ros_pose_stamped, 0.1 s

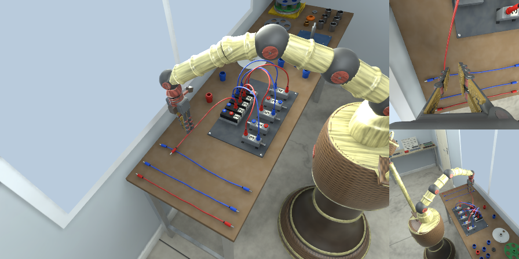R 776 67 991, -12 3 -99, -92 36 12, 23. Base. Camera 379 822 2012, 27 -57 -78, -95 -30 -11
pose: {position: {x: 0.7756, y: 0.0674, z: 0.9911}, orientation: {x: 0.562, y: -0.825, z: -0.047, w: 0.042}}
gripper: {position: 0.0234}
base: {forward: 0.0000, left: 0.0000, turn_left: 0.000}

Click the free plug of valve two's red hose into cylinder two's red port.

pose: {position: {x: 0.8144, y: 0.1000, z: 0.9880}, orientation: {x: 0.517, y: -0.844, z: -0.127, w: -0.059}}
base: {forward: 0.0000, left: 0.0001, turn_left: 0.000}
